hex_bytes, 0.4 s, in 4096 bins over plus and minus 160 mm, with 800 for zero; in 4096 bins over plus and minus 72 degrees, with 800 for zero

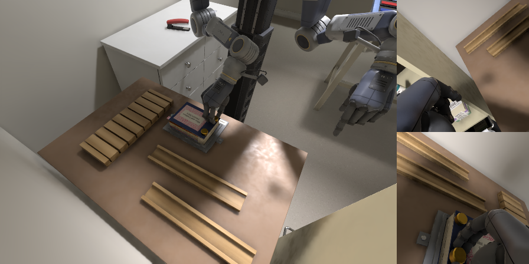R 65 502 453, -2 100 -3, -74 -4 -67, 17, tips 15 30 124, 24 62 125, 6 62 125, -10 43 56, -22 42 51. L 393 381 341, 0 100 0, 55 0 84, 63, tips 15 7 124, 15 -99 126, 6 -44 74, -10 -40 66, -21 -39 59. Base. Camera 571, 1 79 61, 100 -1 0

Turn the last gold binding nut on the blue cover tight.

8038048027F6800854CA47F276382380C85980F80284D8188008008008008008007FA7FD803800800800584800800800800800800800800800800800800800800800800800800
